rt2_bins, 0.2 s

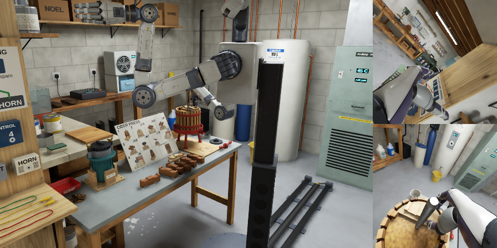R 448 -523 317, 26 -10 -96, -34 -94 0, 37, tips 15 21 124, 24 72 125, 6 72 125, -10 41 64, -22 39 58. L 547 418 881, 100 3 0, 3 -100 1, 96, tips 15 12 123, 21 -106 124, 4 -106 125, -13 -107 122, -28 -104 102. Base. Camera -186 1334 781, 33 -89 -30, -94 -35 0

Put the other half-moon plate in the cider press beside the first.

0 119 149 145 128 129 150 156 128 128 128 128 128 128 128 128 128 128 128 128 129 128 129 128 128 128 128 128 128 0 128 128 128 128 128 128 128 128 128 128 128 128 128 128 128 128 128 128
